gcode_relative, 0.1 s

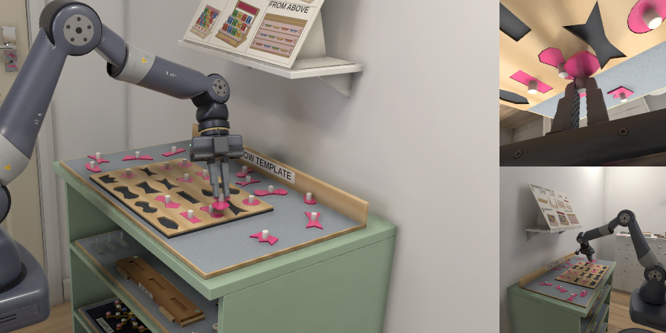R 524 -144 65, -16 -47 -87, 95 -31 0, 11. Base. Camera -185 -1150 568, 58 74 -34, 80 -60 5

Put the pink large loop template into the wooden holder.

G91 G1 X10.1 Y12.7 Z-0.2 A0.0 B-0.2 C4.0 S7.2
